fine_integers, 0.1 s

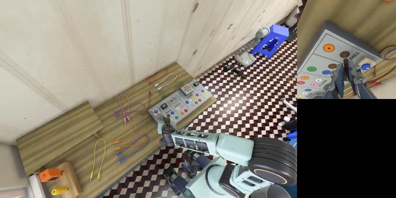R 482 38 92, 45 -37 -81, 62 78 -1, 11. Base. Camera 314 325 952, 36 -30 -88, -58 -81 4
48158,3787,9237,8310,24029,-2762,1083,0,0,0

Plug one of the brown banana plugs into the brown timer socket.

48139,3795,8712,8301,24035,-2764,0,0,-1,0
